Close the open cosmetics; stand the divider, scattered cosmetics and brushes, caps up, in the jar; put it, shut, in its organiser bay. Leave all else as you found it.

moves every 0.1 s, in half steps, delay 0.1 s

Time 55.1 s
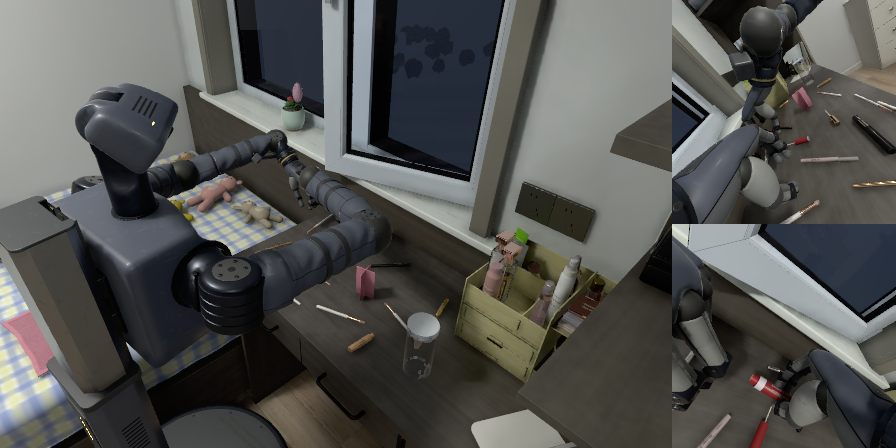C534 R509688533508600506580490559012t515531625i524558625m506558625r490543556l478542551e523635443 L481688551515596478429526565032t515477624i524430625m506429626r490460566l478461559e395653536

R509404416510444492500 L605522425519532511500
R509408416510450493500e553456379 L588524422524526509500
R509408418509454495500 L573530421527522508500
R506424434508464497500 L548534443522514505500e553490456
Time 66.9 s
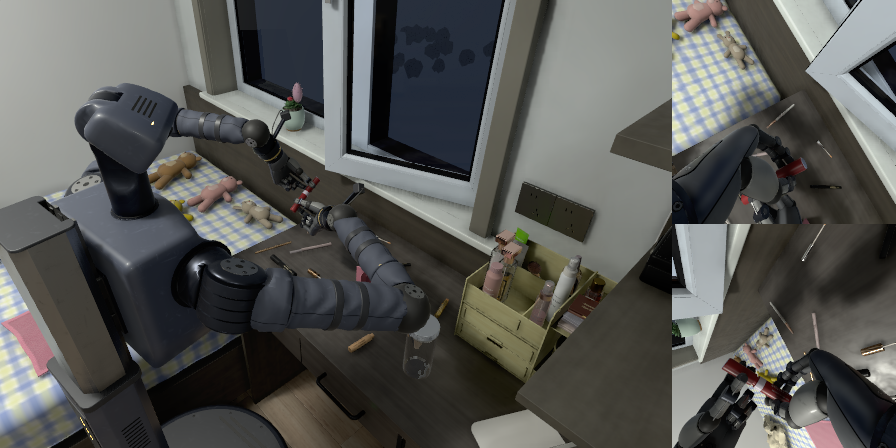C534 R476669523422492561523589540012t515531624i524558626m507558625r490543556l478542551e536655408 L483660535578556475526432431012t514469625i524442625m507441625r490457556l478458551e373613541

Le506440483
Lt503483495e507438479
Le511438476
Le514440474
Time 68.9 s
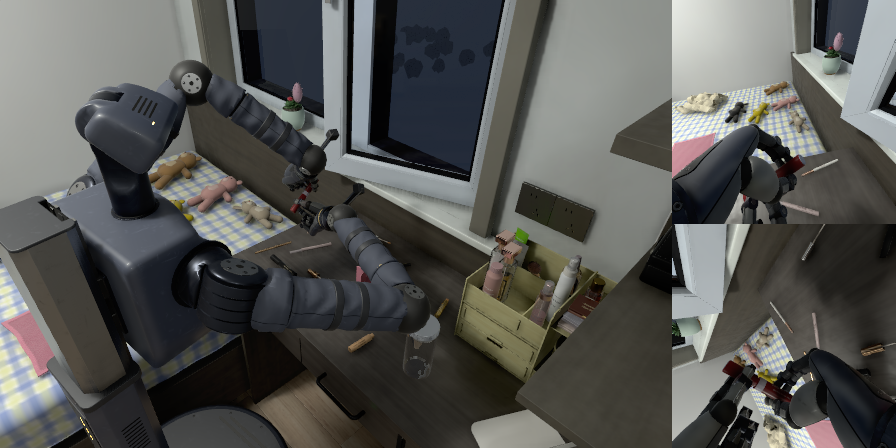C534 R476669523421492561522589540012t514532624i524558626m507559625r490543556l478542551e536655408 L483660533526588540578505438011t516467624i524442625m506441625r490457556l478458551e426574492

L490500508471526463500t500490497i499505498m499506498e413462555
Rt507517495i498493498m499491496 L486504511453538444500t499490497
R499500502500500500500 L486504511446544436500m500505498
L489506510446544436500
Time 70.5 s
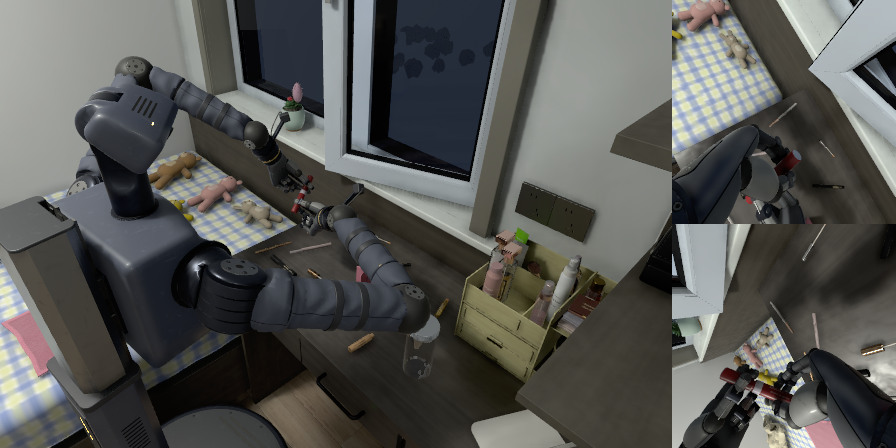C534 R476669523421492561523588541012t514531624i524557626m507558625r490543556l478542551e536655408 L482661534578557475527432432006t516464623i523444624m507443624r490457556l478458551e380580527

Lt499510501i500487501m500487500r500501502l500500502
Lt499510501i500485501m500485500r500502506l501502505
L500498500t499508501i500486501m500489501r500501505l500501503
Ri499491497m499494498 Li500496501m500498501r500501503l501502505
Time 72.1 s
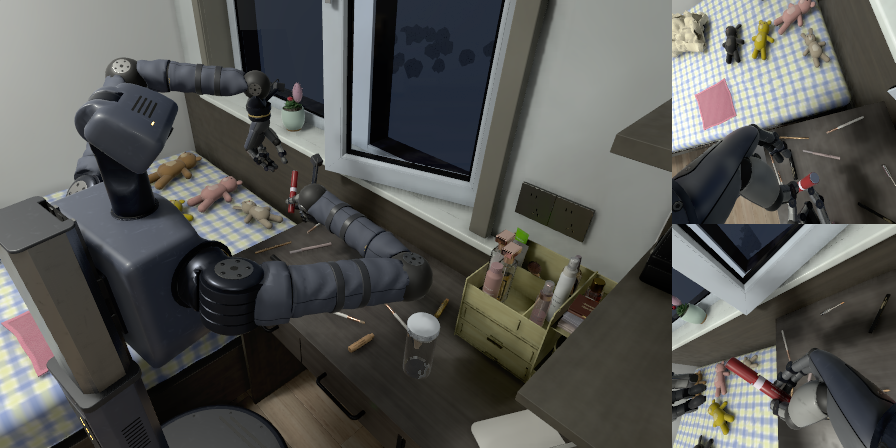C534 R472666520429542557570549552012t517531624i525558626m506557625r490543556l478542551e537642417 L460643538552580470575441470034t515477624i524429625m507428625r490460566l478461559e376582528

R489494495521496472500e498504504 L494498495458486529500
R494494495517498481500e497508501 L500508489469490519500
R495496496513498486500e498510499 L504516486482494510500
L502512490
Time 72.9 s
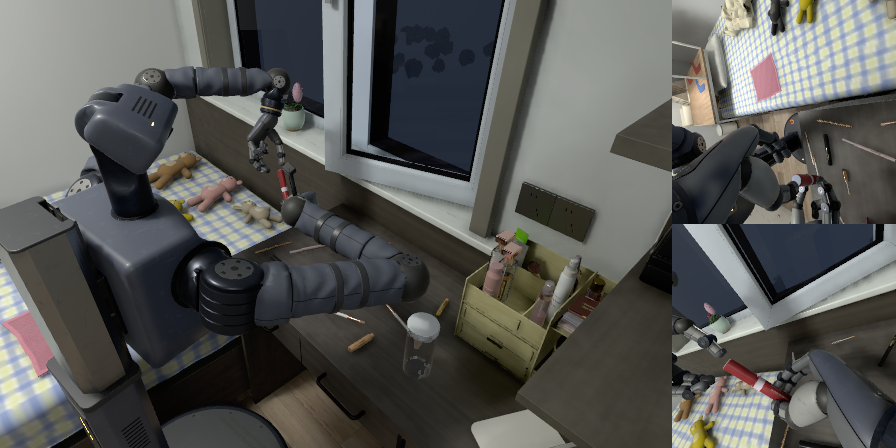C534 R469665519439547564577517561012t516531624i525558626m506558625r490543556l478542551e537644418 L458644535538577448589455499034t515477624i524429625m507428625r490460566l478461559e389588531

hold
hold
L514504493502504510500
L527508488505510518500e561498482
L529514485505510518500e561500482
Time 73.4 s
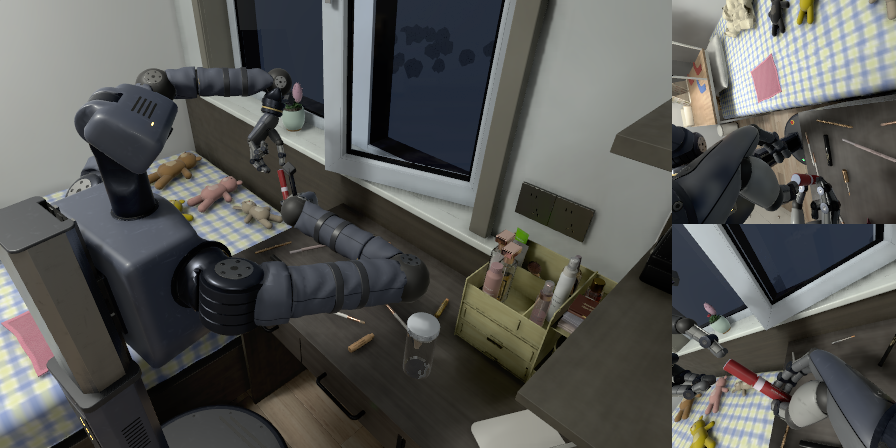C534 R469665520439547564577517561012t516531624i525558626m506558625r490543556l478542551e537644418 L458644534535578448591458497034t515477624i524429625m507428625r490460566l478461559e391589530

L523514484502508514500
L510510492
hold
hold
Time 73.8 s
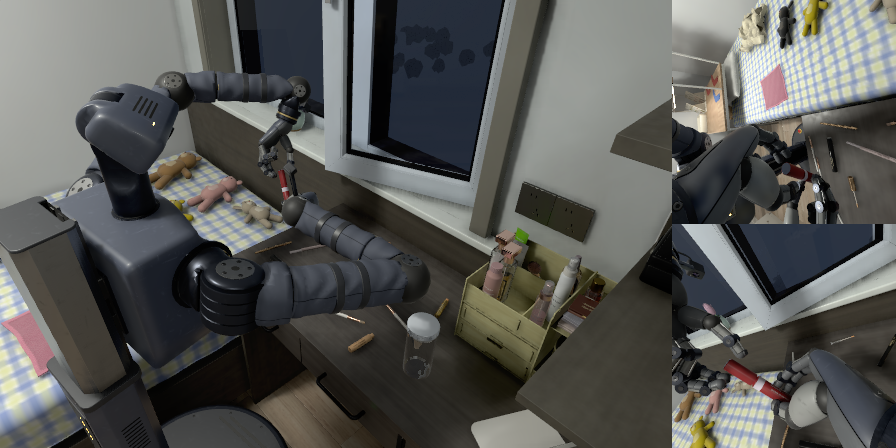C534 R470665519439547564577517561012t516531624i525558626m506558625r490543556l478542551e536644418 L463647531523582448594468491034t515477624i524429625m507428625r490460566l478461559e402589527

Lt500496500i500504500m500505500
Li500505500
Lt500496500i500505500m500505500
R500500500 Lt500496500i500505500m500505500
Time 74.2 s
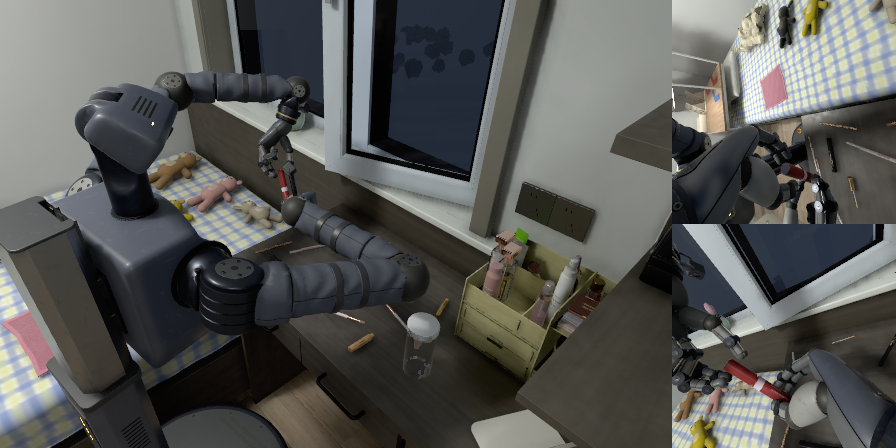C534 R469665519439547564577517561012t516531624i525558626m506558625r490543556l478542551e536644418 L463647531524582448594467491028t515475624i524432625m507432625r490460566l478461559e402589527

Lt500496500i500505500m500505500
Lt500496500i500505500m500506500
Lt500496500i500506500m500506500
Lt500496500i500506500m500506500
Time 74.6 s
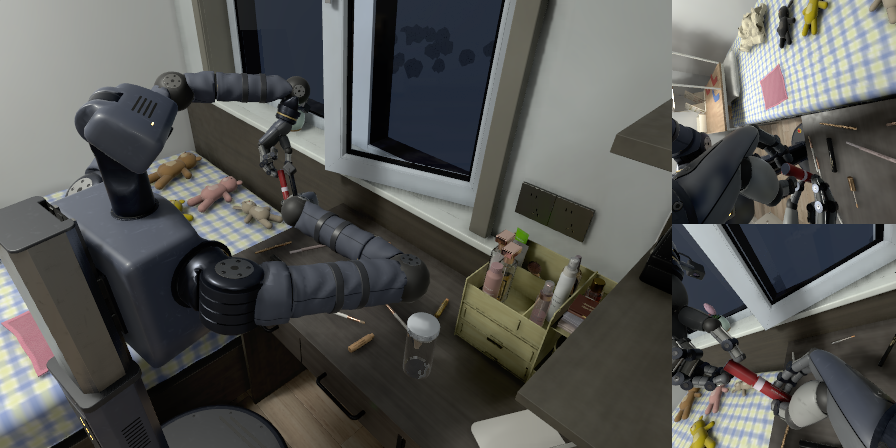C534 R469665519439547564577517561012t516531624i525558626m506558625r490543556l478542551e537644418 L463647531524582448594467491017t515470624i524438626m507438626r490460566l478461559e402589527

Lt500496500i500506500m500506500
Rt500517495i497490496 Lt500497499i500502499m500502499
Lt501492498i499502499m499502498r500500498l500500498
Lt501491497i499502498r500500497l501500497
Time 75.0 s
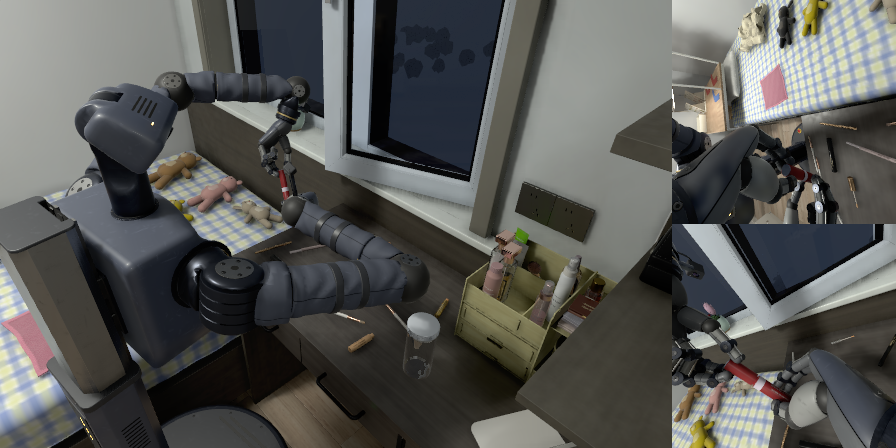C534 R469665519439547564577517561012t515531624i524557626m506558625r490543556l478542551e537644418 L463647531524582448594467491012t515469625i524442626m507443626r490460566l478461559e402589527

Lt501491497i499505498m499505498
Lt501492498r500500497l501499497
Lr500500497
hold
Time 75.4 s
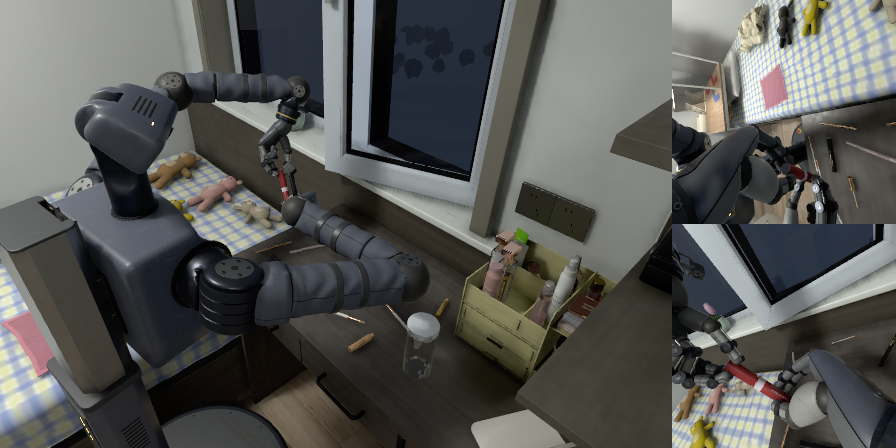C534 R469665519439547564577517561012t515531624i523557626m506558625r490543556l478542551e537644418 L463647531524582448594467491010t515467624i524441625m506443625r491460562l479461556e402589527

Lm500503499r499499497l500500498
L500498500501502498500
R500500500499496502500 L500498500502510495500
R502500501498494504500 L500500500506522487500t500492498r500499499l500499499
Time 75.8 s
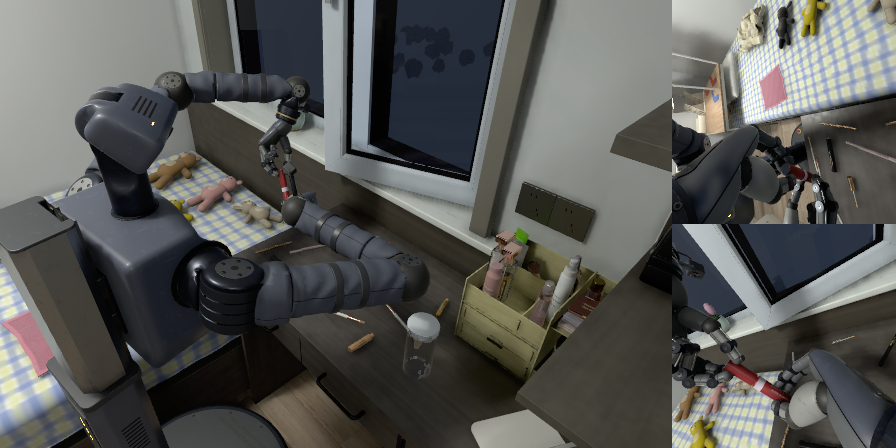C534 R469665519439547563577518561012t515531624i523557626m506557625r490543556l478542551e537644418 L463647531524582448594466489010t515468624i524442625m506443625r490459559l479460553e401589527

R502500501497488507500 L498500499512542473500
R501502503495482511500 L498498499518560460500
R501502503494478513500 L498498499520568456500e433480507
R501502503494478513500 L498498499520570456500
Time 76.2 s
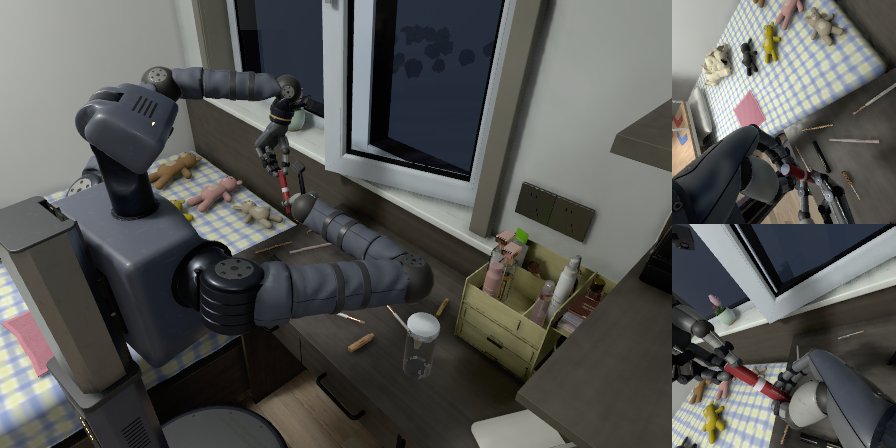C534 R469665520429545555569525568012t515531624i523557626m506558625r490543556l478542551e538642416 L463647531524582448573450454010t515468624i524442625m506443625r490459558l478459553e394587528

R503502503494478513500 L498498499520570456500
R503502503492480512500 L498500499520568456500
R503502503492480512500 L497500501521568454500e421518515
R501502503494478513500e503456503 L497498501521568454500
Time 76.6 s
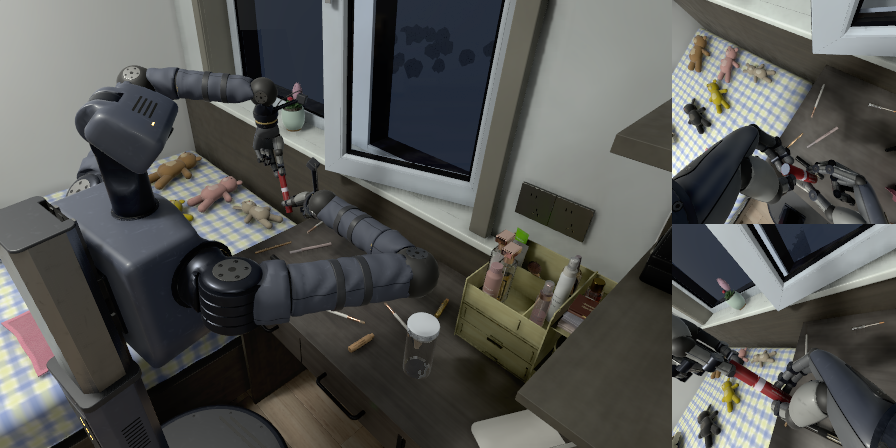C534 R469665520417540540554534577012t515531624i523557626m506558625r490543556l478542551e539636414 L463647531523582448520443420010t515468624i524442625m506443625r490459558l478459553e378587531

R503502503493480515500 L498498499520568456500
R504502506494480513500 L500500500520568456500
R502502505494480513500i499492497 L499500502520570456500e433554516
R498504504493478515500 L499500502518570455500
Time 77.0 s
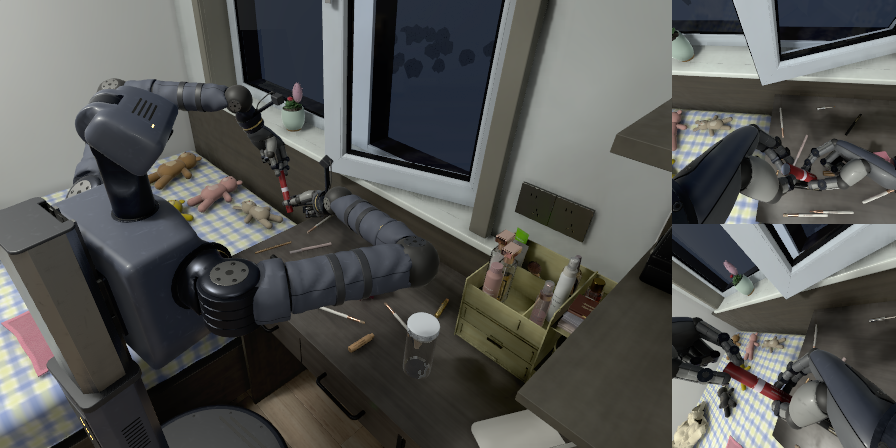C534 R470665521409532525538542582012t514531624i523557625m506558625r490543556l478542551e539631415 L463647531523582448458461418010t515468624i524442625m506443625r490459558l478459553e361596535

R499504502494478513500 L500500500518570455500
R499504502494478513500 L497504501518568455500
R501502503494480513500 L499502502518568455500
R500502504494480513500 L499502502518570455500
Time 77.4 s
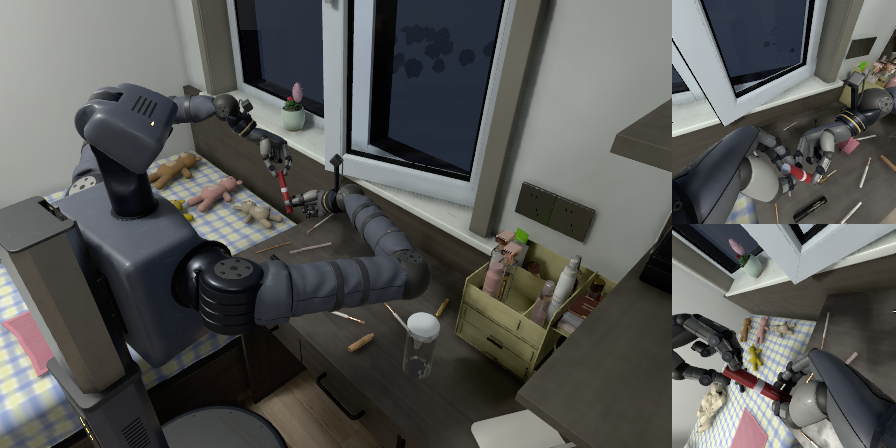C534 R469666521403523508519549585012t514531624i524557625m506558625r490543556l478542551e537642418 L462647531523582448414493450010t515468624i524442625m506443625r490459558l478459553e350610537

R500502504494478513500 L499502502518570455500e508560510
R498504504493478515500 L501502503518570455500
R498504504493480515500 L502500501520570456500
R499504502494480513500 L500502500521570454500
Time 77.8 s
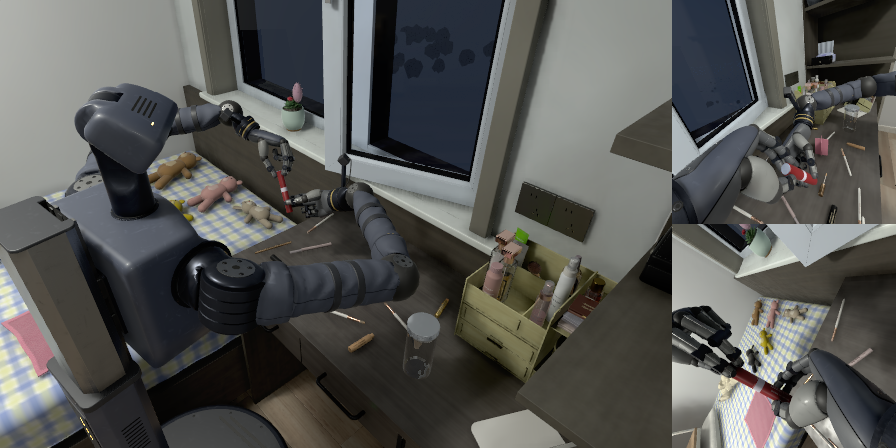C534 R469666521401513492500554584012t514531624i524557625m506558625r490543556l478542551e533649424 L462648531523582448404528502010t515467624i524442625m506443626r490459558l478459553e351624540

R499502502494480513500 L500500500521570454500
R498502504494480513500 L502500501520570456500e580560508
R498502504494480513500 L502500501520572456500
R499504502494478513500 L502502501520570456500
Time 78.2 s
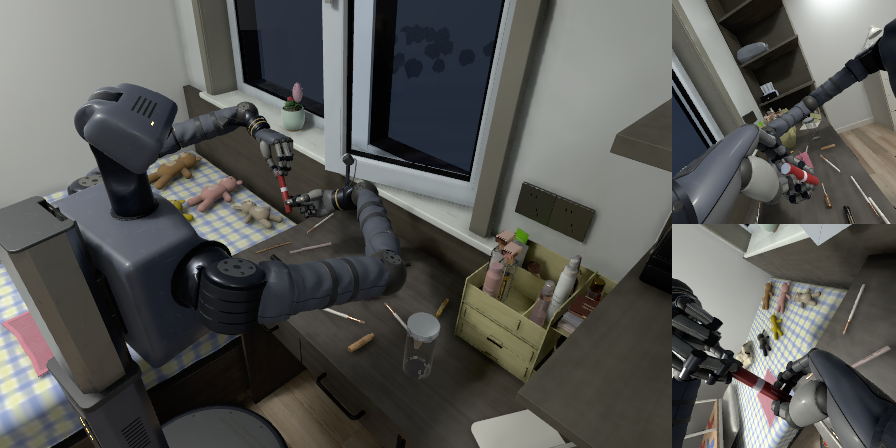C534 R469666521403503476482557580012t515531625i524557626m506558625r490543556l478542551e528652431 L462648531523582448434553553010t515467624i524442625m506443626r490459558l478459553e365636542

R499502502496478514500 L501500498520570456500
R497502503494480513500 L501500498520570456500
R497502503494482513500 L501500498520566461500e582482489
R498502504495482511500e458508538 L501500498518560464500e569464489
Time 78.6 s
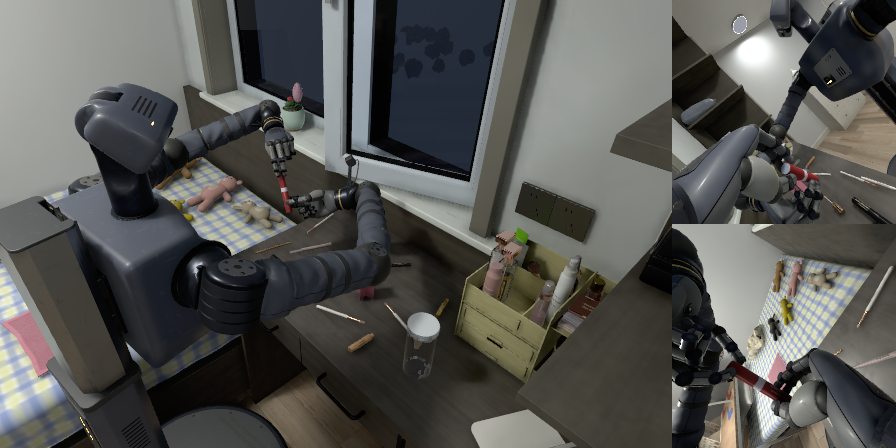C534 R469666521408492461464558573012t515531625i524557625m506558625r490543556l478542551e521654440 L463648531524582447490556582010t516467624i524441625m506444625r490459558l478459553e385640541

R497502501496484509500 L501500498516550470500t497492498i499506499r500499499e545438494
R496500500497490507500e479504517 L501500498512536479500e524420496
R498498499498494504500 L498498499506520487500i498508498e512430497
L500498500502508495500
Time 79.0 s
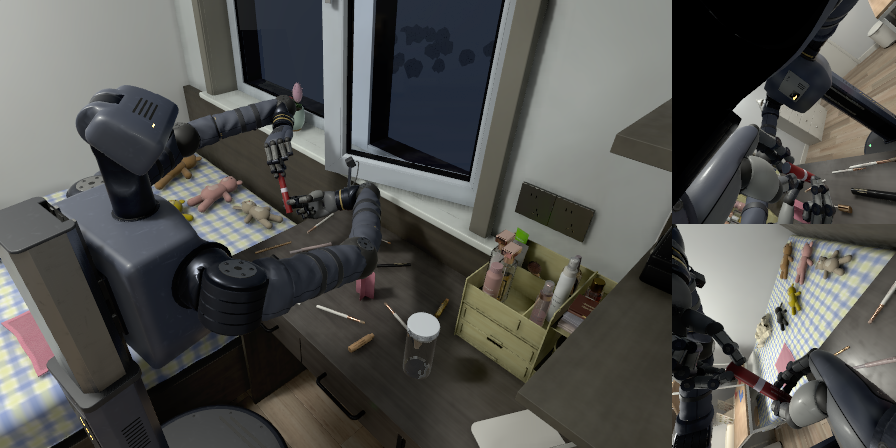C534 R468666521413485453454557568012t515530625i524557625m506557625r490543556l478542551e514655447 L463648531523582448528546584009t516467624i524441626m506445625r490458557l478459552e395627540

hold
hold
Lt497493498i499507498m501500500
Lt498496499i499504499
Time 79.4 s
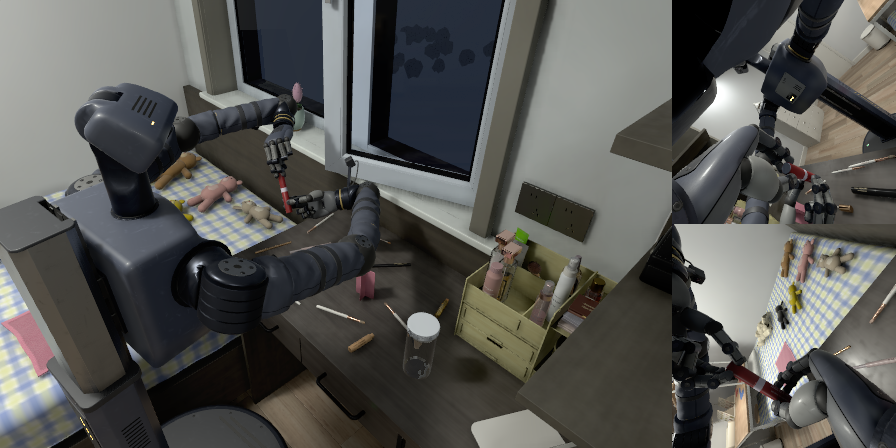C534 R468666521413485453453557567012t515530625i524557625m506557625r490543556l478542551e513654448 L463648531523582448530545584009t516467625i524441626m506445625r490458557l478459552e396623539

Lt500499500i500501500m499500500
Lt500501500i500499500m499499500
Lt500503500i500498500m500497500
Lt500504500i499497500m500496500
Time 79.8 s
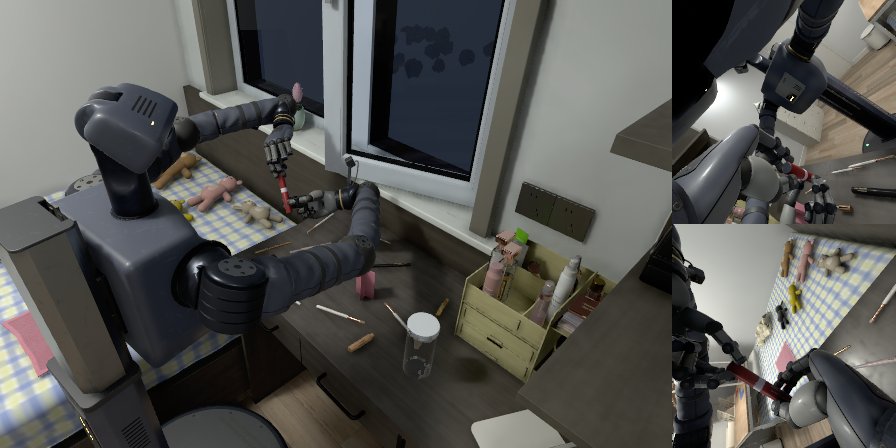C534 R468666521413485453453557567012t515531625i524557625m506557625r490543556l478542551e513654448 L463648531523582448530545584012t516469625i524439627m505445625r490458557l478459552e396623539

Lt500507500i499492499m500490500r500501502l500501501
Lt500509500i500490499m500483500r500501504l501502503
Lt499506500m501487500
Li500497499m501494500l501502503
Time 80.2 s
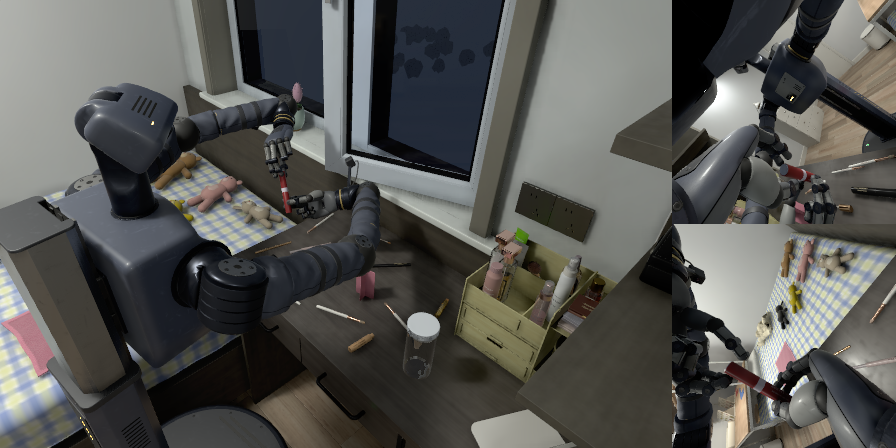C534 R468666521413485453453557567012t514531625i524557625m506558625r490543556l478542551e513654448 L463648531523582448530545584031t516477625i524430626m505431625r490459560l479460554e396623539

Lr500500502l500500502
L498498499499496502500r500500502l500500502
L497496501498490505500m500501500r500500502l500500502
L498492505495482511500r500500502e480516504
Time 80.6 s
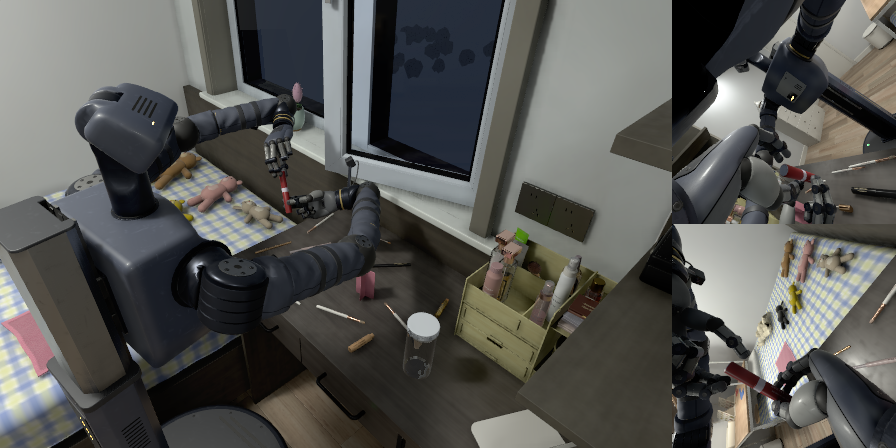C534 R469666521413485453453557567012t514531625i524557625m506558625r490543556l478542551e513654448 L463648531523582448527546585035t515478625i523429625m506428625r490459563l479461557e395623539

L496486509492472518500r500500502l500500502e477528507
R504504500504500495500 L491482516492464518500e460524510
R517510497508498486500 L486472526498458514500r500501502e444516512
R529514494517494473500e503486499 L481472531506452511500e427504511
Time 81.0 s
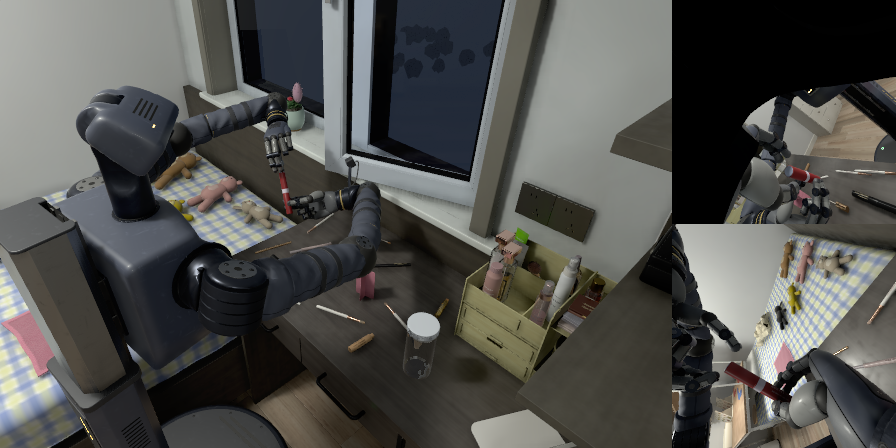C534 R469667521413488452454557568012t514531625i524557625m506558625r490543556l478542551e513655448 L462644534525583450502552586035t515478625i523429625m506429625r490459565l479461559e389628541

R542526495526492457500e515460500 L481488527509446513500e415508508
R551532499535490448500e524448496 L486500522509442513500e411512503
R557536500539488443500e528456486 L488508521507440514500
R558542498539488443500 L489512519506440516500
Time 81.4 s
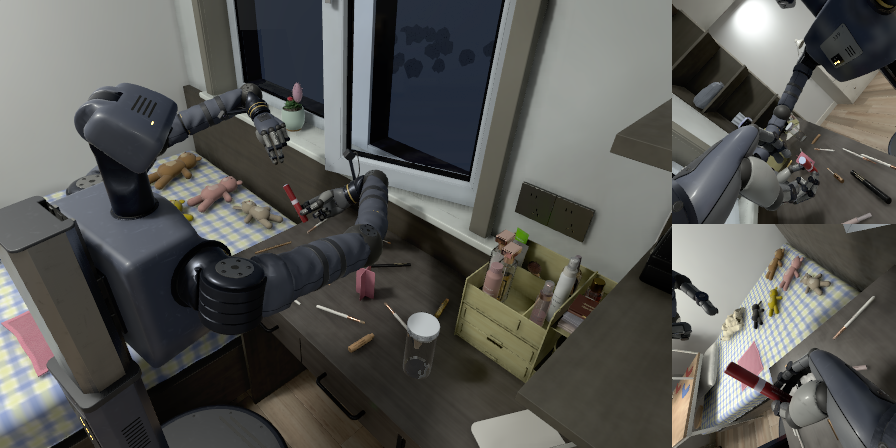C534 R481676520421534448471553579012t514531625i524557625m506558625r490543556l478542551e518645447 L458643542534589470456543578035t515478625i523429625m506429625r490460566l479461560e367629542

R558542498541490444500 L490516517504442515500
R558546498545490446500t503518495 L493518516502442514500
R557550500546490446500 L494520519501442516500
R557556500546490448500 L494524519499442517500
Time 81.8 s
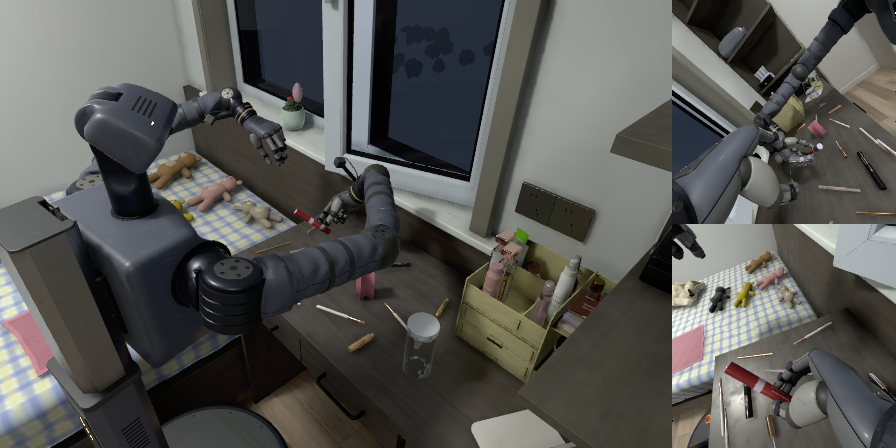C534 R495688521449577462483534592012t515531625i524557625m506558625r490543556l478542551e527642437 L456647547532594488421534551035t515478625i523429625m506429625r490460566l479461560e352628540

R559564500547490449500e537506442 L492526518498444514500e456482486
R555568501546490453500e531512442 L492524518497452512500e468482488
R546566501541492459500e522522451 L495522515496464509500e480488495
R536560503531494470500e512524464 L497516512498478505500
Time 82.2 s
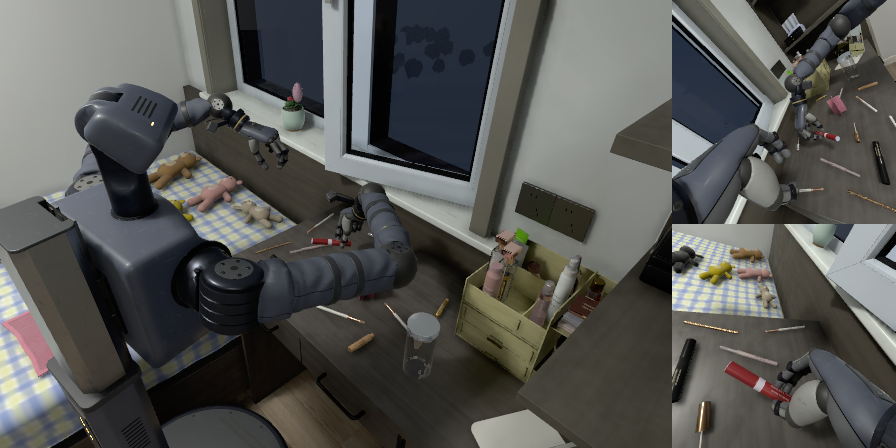C534 R508704522483598489483508598012t515531625i524557625m506558625r490543556l478542551e533645425 L454653551526597496405526519035t515478625i523429625m506429625r490460566l479461560e345625538

R523548504518496484500e503522484
R512534503510498493500 L499502502
R505526502 L498500499500500500500
R504518502
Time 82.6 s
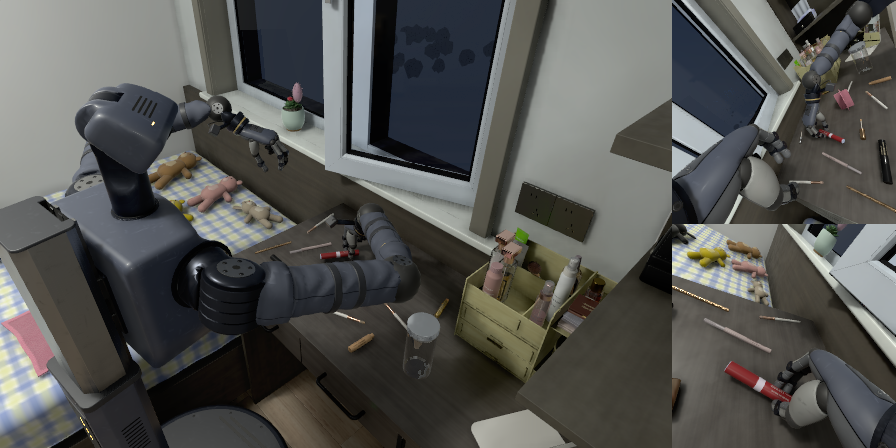C534 R512712523491600498481500598012t515531625i524557625m506558625r490543556l478542551e533649423 L454654552525597496404525515035t515478625i523429625m506429625r490460566l479461560e345624537

hold
hold
Rt501514496i499493498m500495498
R500500500t501505499i500498499m500498499
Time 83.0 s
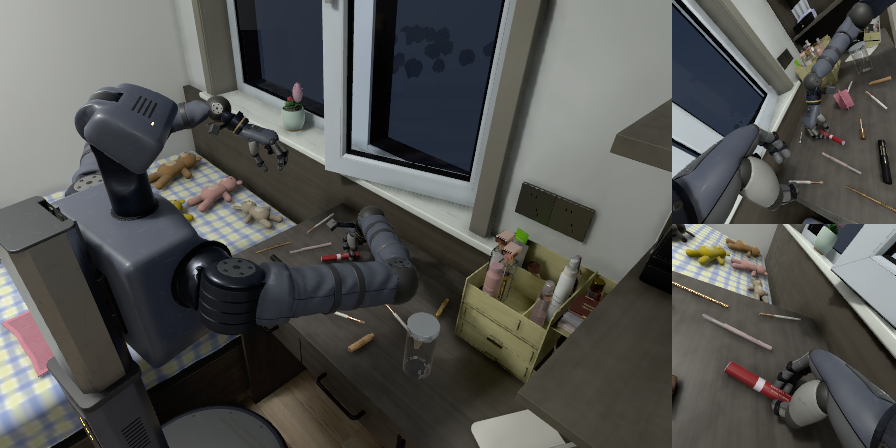C534 R512713523491600498481500598012t515531625i524557625m506558625r490543556l478542551e533650423 L454654552525597496404525515035t515478625i523429625m506429625r490460566l479461560e344624537

Rt500499500i500501500m500501500
Rt500498500i500502500m500502500
Rt500497500i500503500m500503500
Rt500497500i500504500m500504500
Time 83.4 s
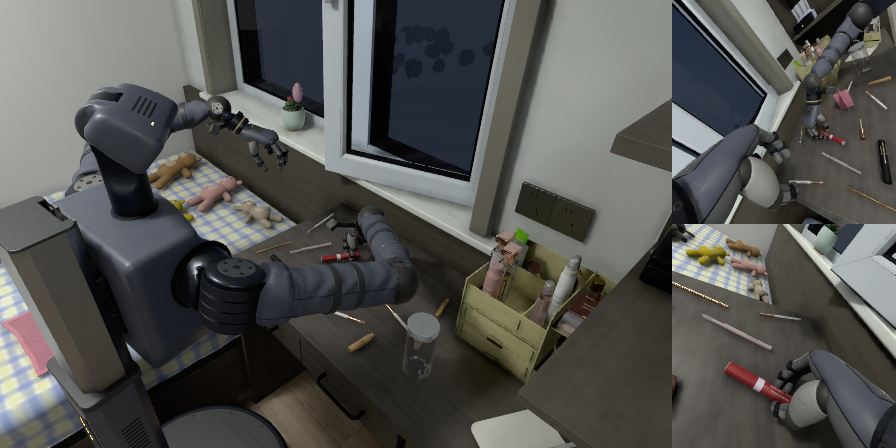C534 R512713523491600498481500598017t515528625i524560626m507560625r490543556l478542551e533650423 L454654552525597496404525515035t515478625i523429625m506429625r490460566l479461560e344624537

Rt500493499i500511500m500511500r500499502l500499501
Rt500495499r500498506l501498505
Rt500498500r500498504l500499504
Ri499502500r500497504l500499503
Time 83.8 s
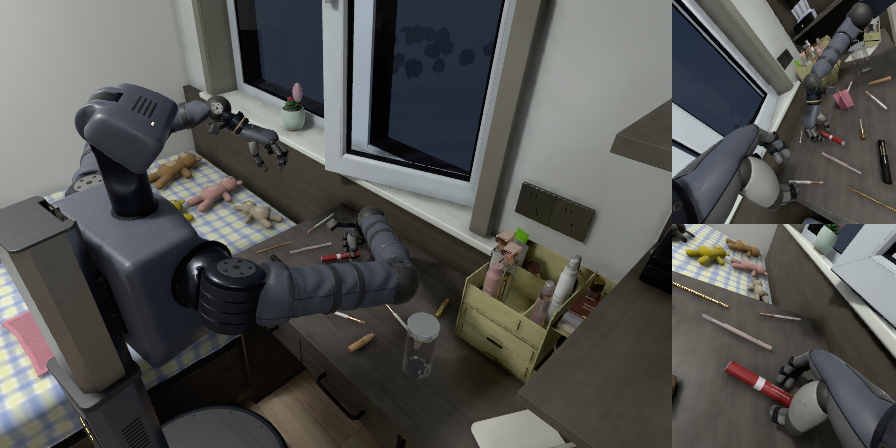C534 R512713523491600498481500598032t515523624i524569626m507569625r490542560l479540554e533650423 L454654552525597496404525515035t515478625i523429625m506429625r490460566l479461560e344624537

Rr500498504l501498503
R500486500
R500468500l501499502
R500448500r500500502l500500501 L500500500
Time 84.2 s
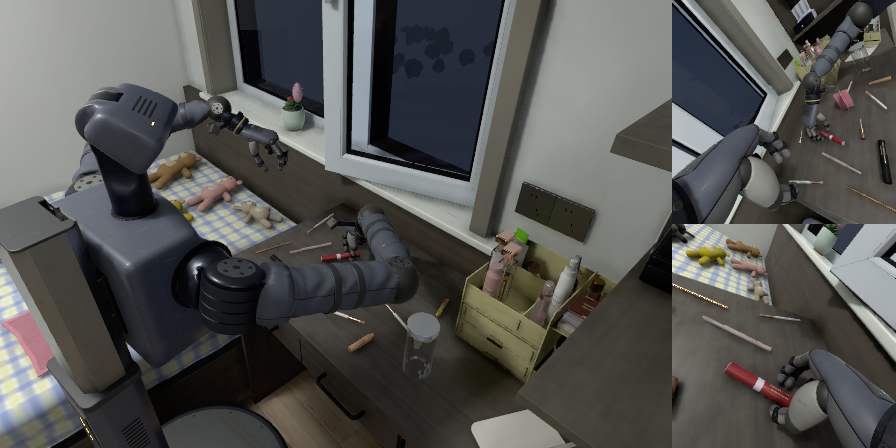C534 R512711523491600498481500598032t515523625i523570626m507571625r490539564l479538557e533650423 L454654552525597496404525515035t515478625i523429625m506429625r490460566l479461560e344624537

R500434500
R500436500r500501501l500501501
R501450498r500501501e507470499
R500470500l500501501
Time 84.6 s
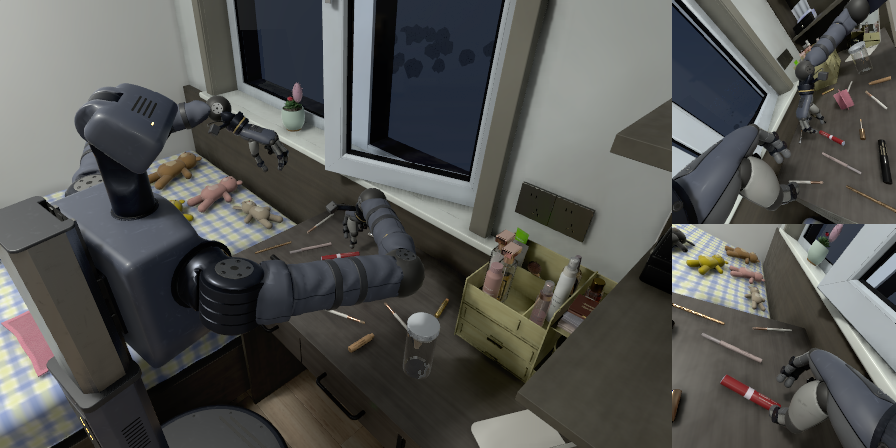C534 R512698523491600498481500598032t515523625i523570626m507571625r490540566l479539559e535644422 L454654552525597496404525515035t515478625i523429625m506429625r490460566l479461560e345624537

hold
hold
hold
B500500496
B500500484
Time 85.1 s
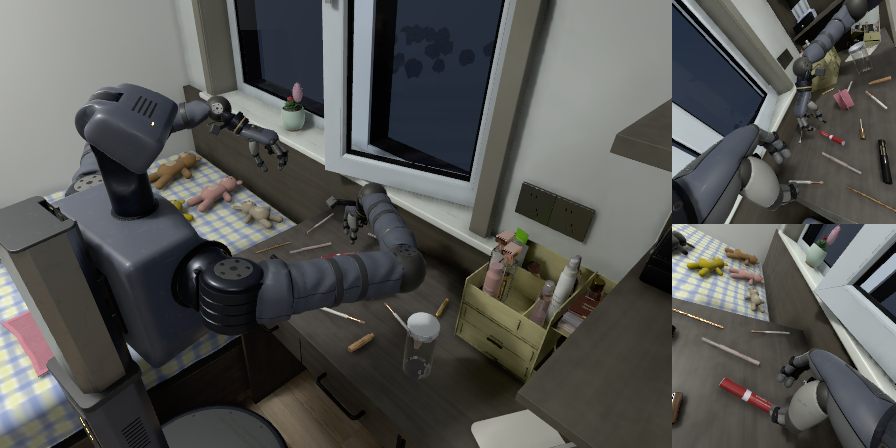C534 R512696523491600498481500598032t515523625i523570626m507571625r490540566l479539559e535642422 L454654552525597496404525515035t515478625i523429625m506429625r490460566l479461560e345624537

B500500466
R504500495 L505500498 B501500450
B501500441
B501500439
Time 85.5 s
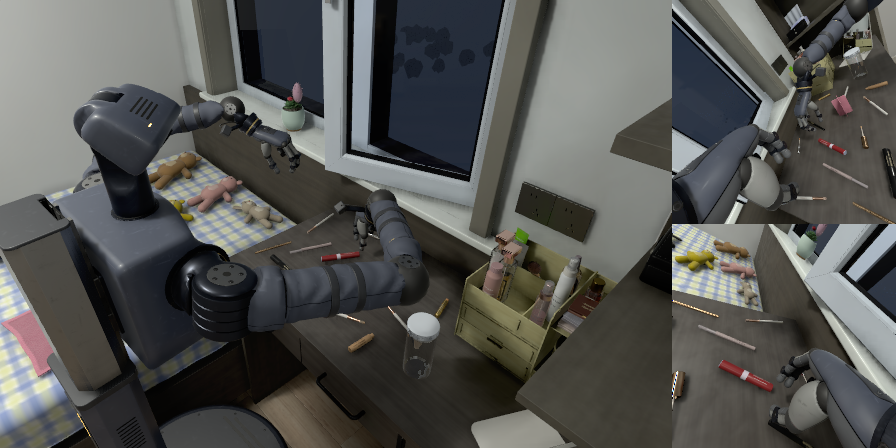C534 R522696513491600499490500600032t515523625i523570626m507571625r490540566l479539559e536642410 L467654547525597494406525524035t515478625i523429625m506429625r490460566l479461560e357624543

L501498498 B501500444
L498498499 B500500455
L497500501 B500500471
R497500501 L495500502
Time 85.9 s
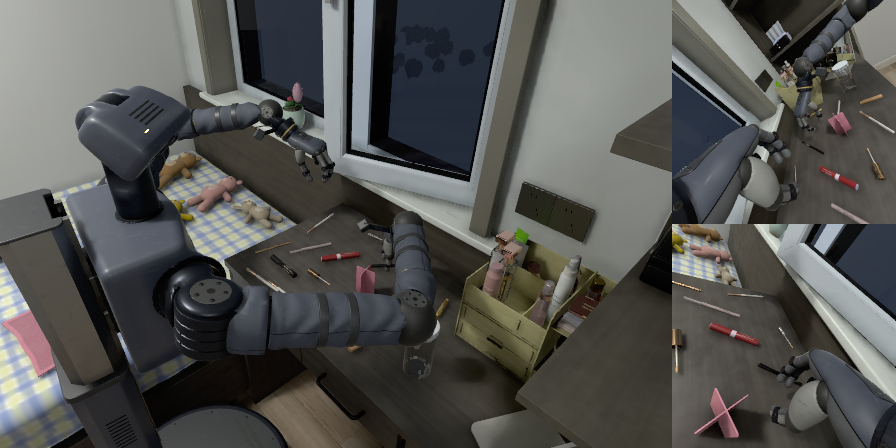C534 R538696492491600501507500600032t515523625i523570626m507571625r490540566l479539559e534642388 L490654534523597490412525539035t515478625i523429625m506429625r490460566l479461560e380624549

R496500505
hold
hold
hold
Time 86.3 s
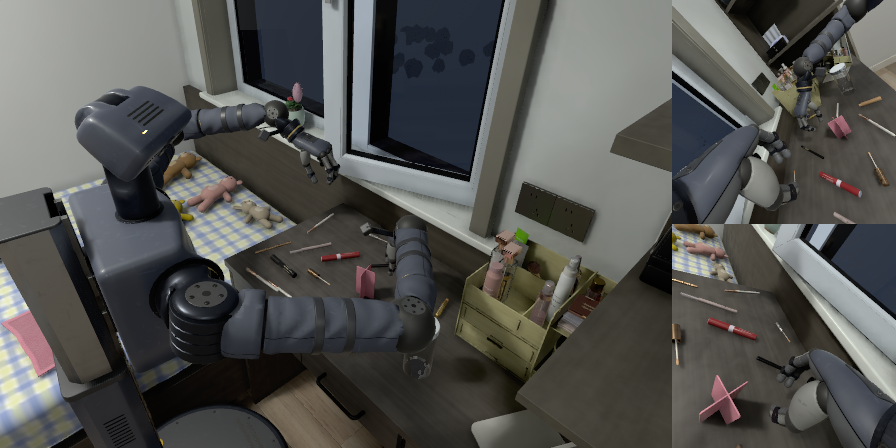C534 R539696490491600501509500600032t515523625i523570626m507571625r490540566l479539559e534642386 L492654533523597489412525541035t515478625i523429625m506429625r490460566l479461560e383624550

hold
hold
hold
hold
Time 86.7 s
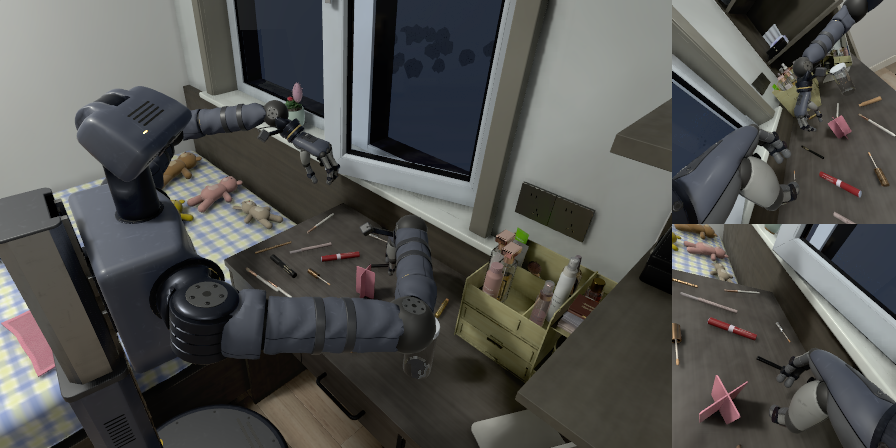C534 R539696490491600501509500600032t515523625i523570626m507571625r490540566l479539559e534642386 L492654533523597490412525541035t515478625i523429625m506429625r490460566l479461560e382624550

hold
hold
Li500498501m500501500
Lt500507501i499490502m499508496
Lt500520501i496478502m499521479
